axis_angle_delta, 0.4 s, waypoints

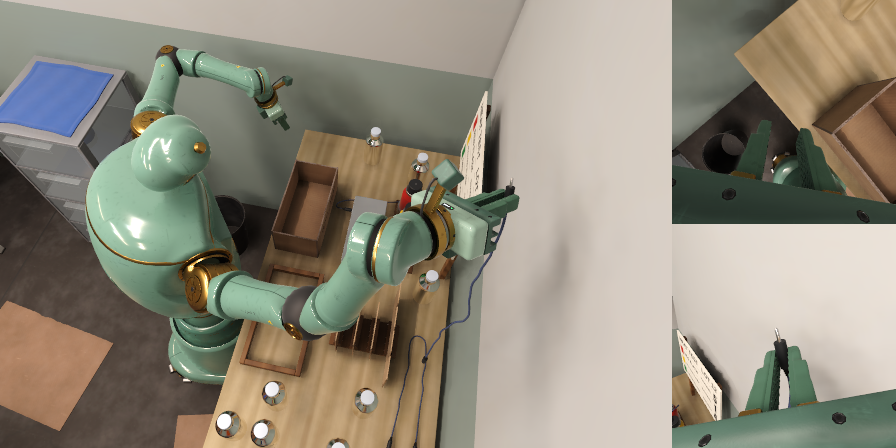R 486 -498 836, 98 3 -22, 13 -89 44, 11. L 458 308 216, 33 -2 -94, -3 -100 1, 28. Base. Camera 118 -691 1355, 24 44 -87, 89 -45 2

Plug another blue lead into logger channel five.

right position: 0.0 0.0 0.0; gripper: 0.0
left position: 0.0 0.0 0.0
